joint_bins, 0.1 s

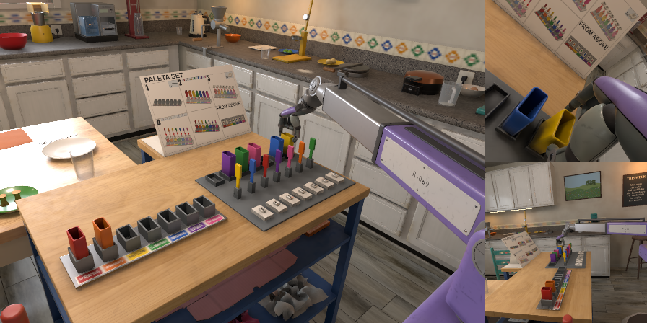R joints 26 91 288 20 -59 -34, 849 -323 86, 0 0 -100, 100 3 0, 30, tips 15 13 122, 15 80 123, 6 37 87, -9 31 78, -18 32 70. Torso joints 636. Base. Camera 25 564 589, 69 -57 -46, -62 -78 4

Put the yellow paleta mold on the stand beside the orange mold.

128 128 128 128 128 128 72 128 128 128 128 128 128 128 128 128 128 128 128 128 128 128 128 128 128 128
